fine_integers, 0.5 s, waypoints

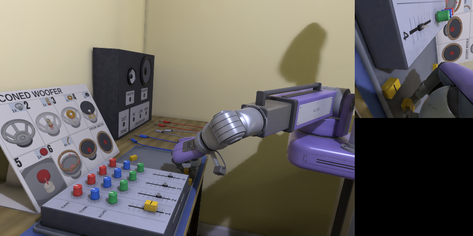R 420 451 25, 12 -64 -76, 95 28 -9, 0, tips 15 38 121, 16 61 122, 7 33 80, -8 29 72, -16 30 63. Camera 172 1071 332, 42 -88 -22, -89 -44 7
41982,45095,2520,14942,20737,-6464,0,1480,3767,12140,1617,6096,12204,664,3311,7997,-801,2931,7244,-1636,3027,6317

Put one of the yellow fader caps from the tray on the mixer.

41569,50463,7520,10615,22686,-4859,0,1701,5482,11457,1906,4246,11630,663,3152,7262,-783,2785,6533,-1576,2962,5964
